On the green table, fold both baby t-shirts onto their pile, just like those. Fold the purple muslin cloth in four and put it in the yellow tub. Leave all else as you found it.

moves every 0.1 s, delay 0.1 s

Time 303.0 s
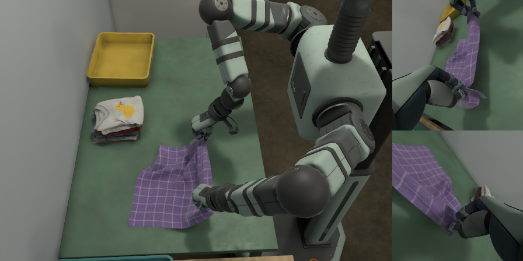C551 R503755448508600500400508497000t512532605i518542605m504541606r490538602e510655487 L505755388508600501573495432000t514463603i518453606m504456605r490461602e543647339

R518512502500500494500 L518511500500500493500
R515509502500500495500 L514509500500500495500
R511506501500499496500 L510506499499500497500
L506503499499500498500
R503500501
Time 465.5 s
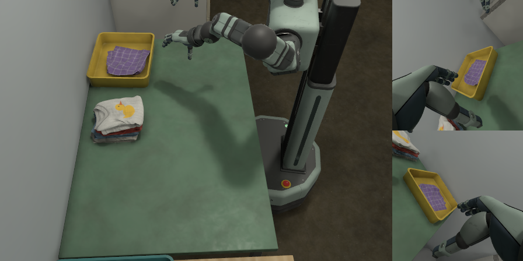C551 R485730603475597494406475477081t513490603i517588605m503590606r489590602e568662656 L480730532478597514581526447081t512510603i518412605m503410605r489410602e537659455

hold
hold
hold
hold
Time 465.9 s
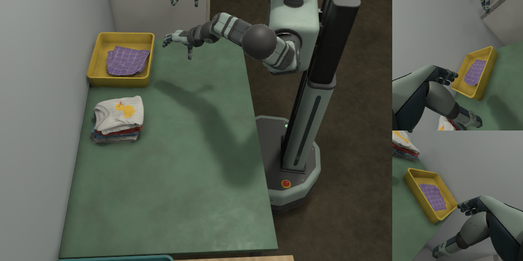C551 R485730603475597494406475477081t513490603i517588605m503590606r489590602e568662656 L480730532478597514581526447081t512510603i518412605m503410605r489410602e537659455

hold
hold
hold
hold
hold
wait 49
done
